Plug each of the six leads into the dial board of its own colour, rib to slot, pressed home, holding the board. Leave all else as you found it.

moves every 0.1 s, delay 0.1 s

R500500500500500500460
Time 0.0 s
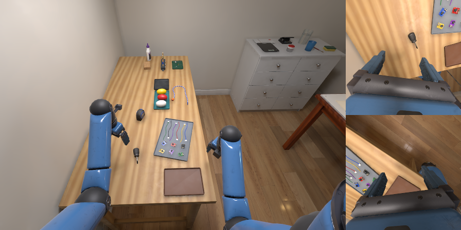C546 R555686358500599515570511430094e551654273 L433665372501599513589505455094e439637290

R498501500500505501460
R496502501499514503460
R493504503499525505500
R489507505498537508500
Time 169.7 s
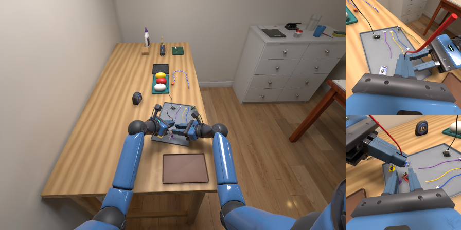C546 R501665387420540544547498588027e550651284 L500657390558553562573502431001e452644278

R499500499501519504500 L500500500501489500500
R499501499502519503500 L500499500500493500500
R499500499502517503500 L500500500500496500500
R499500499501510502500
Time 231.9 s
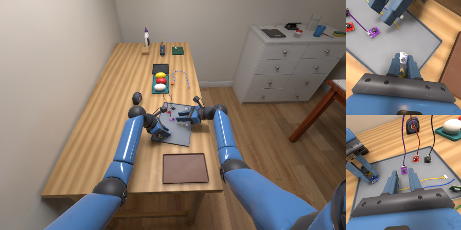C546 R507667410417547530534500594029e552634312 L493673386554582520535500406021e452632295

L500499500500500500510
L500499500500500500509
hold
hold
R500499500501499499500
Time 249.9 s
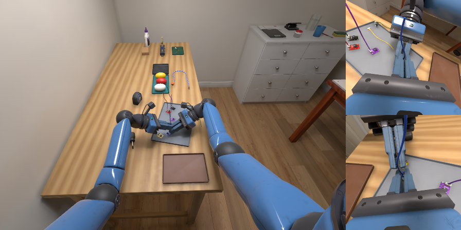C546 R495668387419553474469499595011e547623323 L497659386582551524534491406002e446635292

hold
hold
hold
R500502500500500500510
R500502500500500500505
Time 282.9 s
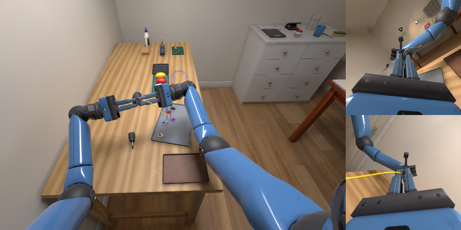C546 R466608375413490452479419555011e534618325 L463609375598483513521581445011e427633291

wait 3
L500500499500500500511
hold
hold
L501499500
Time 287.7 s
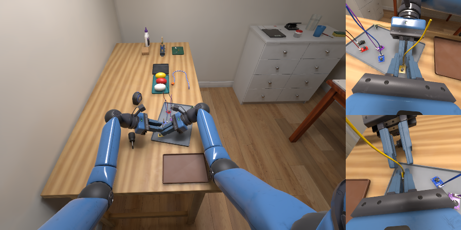C546 R485668384417554486482499598011e543633313 L486659385583551521517512402024e441634293

hold
L500500500
hold
L500500500500500500476
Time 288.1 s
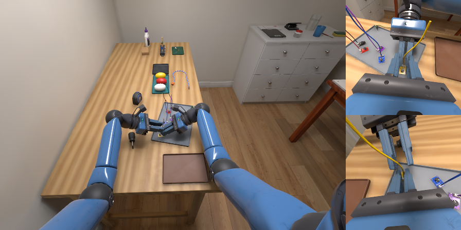C546 R485669384417554486482499598011e543633313 L486659385583551522518513402024e441635292

hold
hold
hold
hold
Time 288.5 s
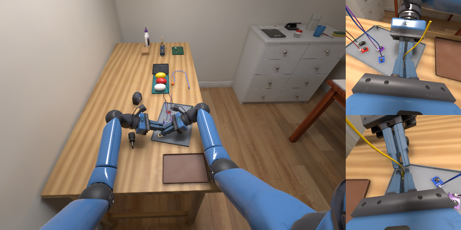C546 R485669384417554486482499598011e543633313 L486659385583551522518513402002e441635292

hold
hold
hold
R500501500500500499510
R500501500500500499505
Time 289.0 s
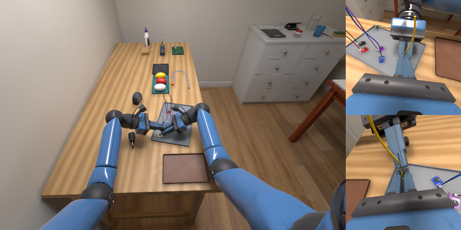C546 R485669384417554486482499598011e543633313 L486659385583551522518513402000e441635292

hold
hold
hold
hold
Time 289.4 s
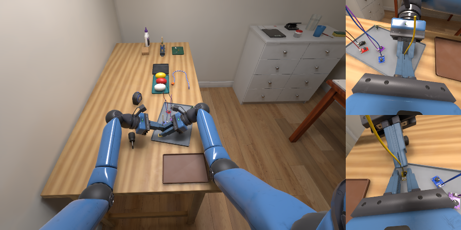C546 R485669384417554486482499598020e543633313 L486659385583551522518513402000e441635292

R500498499
R500496499
R500497500
hold
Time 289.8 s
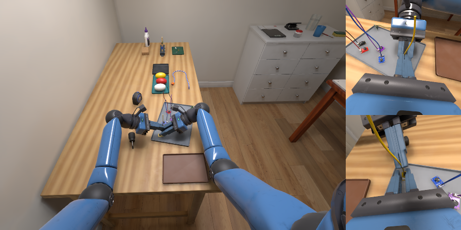C546 R485668384417554486482499598016e543634312 L486659385583551522518513402000e441635292

R500499500
hold
hold
hold
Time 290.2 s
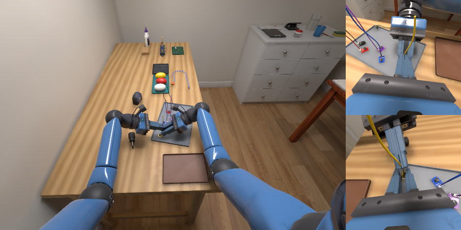C546 R485668384417554486482499598016e543633312 L486659385583551522518513402000e441635292

R500500500500500500484
hold
hold
hold
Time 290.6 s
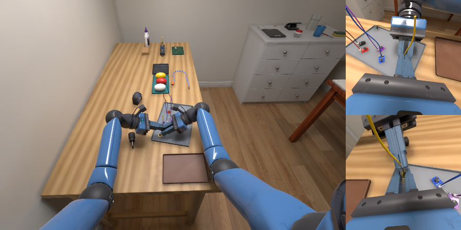C546 R485668384417554486482499598007e543633313 L486659385583551522518513402000e441635292

hold
hold
L500499500500500500530
hold
hold
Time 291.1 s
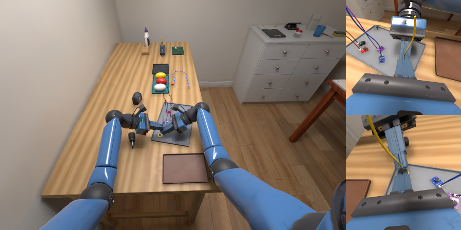C546 R485668384417554486482499598001e543633313 L486659385583551522518512402000e441635292

hold
hold
hold
hold
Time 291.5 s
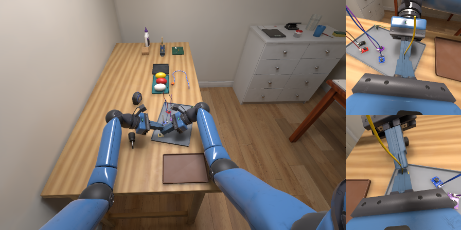C546 R485668384417554486482499598001e543633313 L486659385583551522518512402000e441635292

hold
hold
hold
L499500499
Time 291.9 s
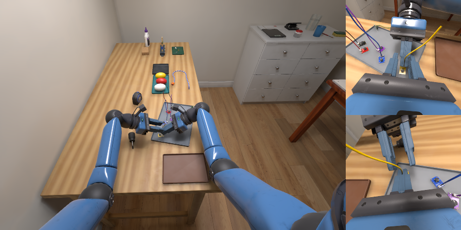C546 R485668384417554486482499598001e543633313 L486659385583551522518513402030e441635292

L496499496498500500500
L491499493496500499500
L485503495495501499500
L483508498495501499500
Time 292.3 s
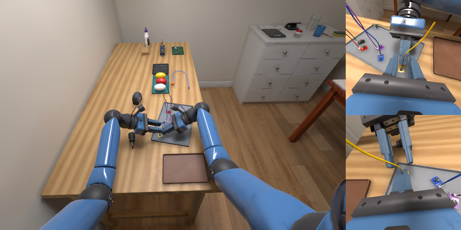C546 R485668384417554486482499598001e543633313 L484659383583551520518510402030e440635292

L488513501494500499500
L494516502494500499500
L500515502
L503512501
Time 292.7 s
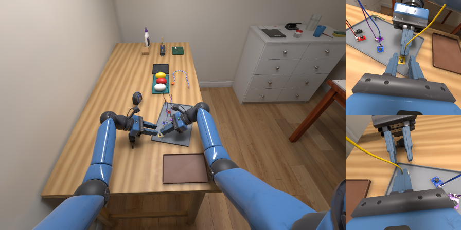C546 R485668384417554486482499598001e543633313 L479664383584551515517501402030e438632295

L503507500
hold
hold
hold
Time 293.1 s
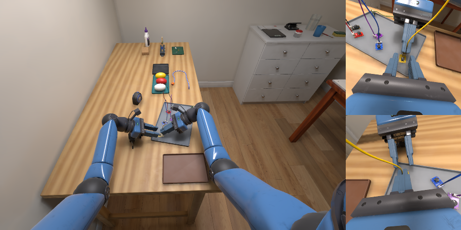C546 R485668384417554486482499598001e543633313 L480668384584551515517500402030e438632295

L502502500500498499500
L504504500500497498500
L504506500
L504507500
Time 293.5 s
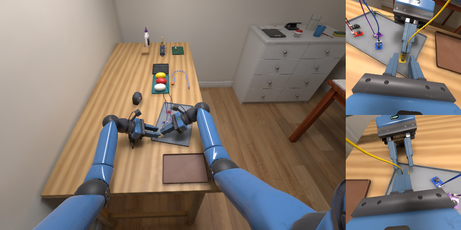C546 R485668384417554486482499598001e543633313 L481669384585550517520500402030e438633294

L504507500
L503505501
L501503500
L500501500
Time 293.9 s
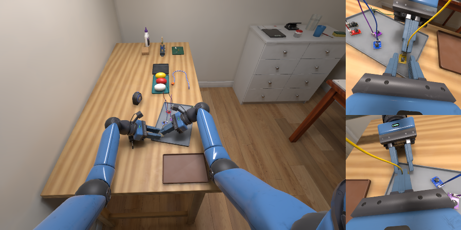C546 R485668384417554486482499598001e543633313 L482672384585550517520500402030e439632295

hold
hold
L500500500500499500470
hold
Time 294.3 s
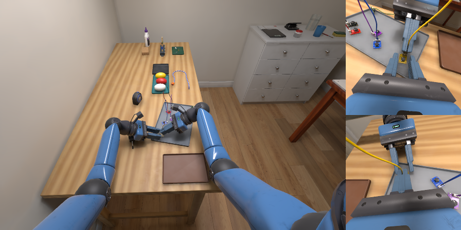C546 R485668384417554486482499598001e543633313 L482672384585550517520500402030e439632295

hold
hold
hold
hold
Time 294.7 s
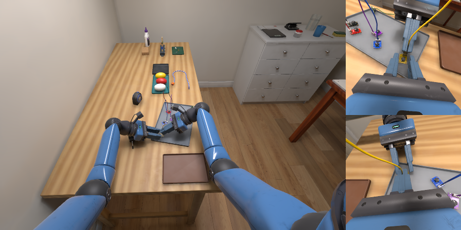C546 R485668384417554486482499598001e543633313 L482672384585550518521500402022e439633294

hold
hold
hold
hold
R500501499
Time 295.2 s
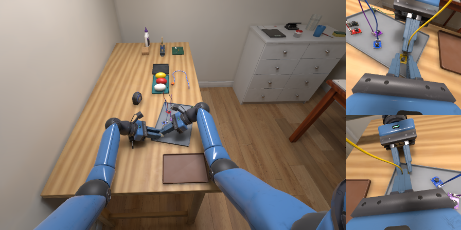C546 R485668384417554486482499598001e543633313 L482672384585550518521500402021e439633294

R500502499
R500503500
R500503500
R500503499
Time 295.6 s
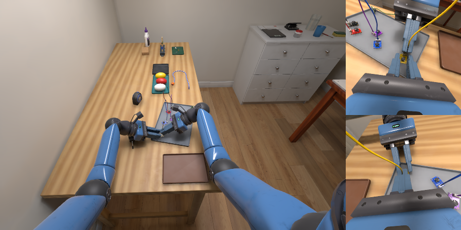C546 R485668384417554486482499598001e543633313 L482672384585550518521500402021e439633294

hold
hold
hold
R499504500
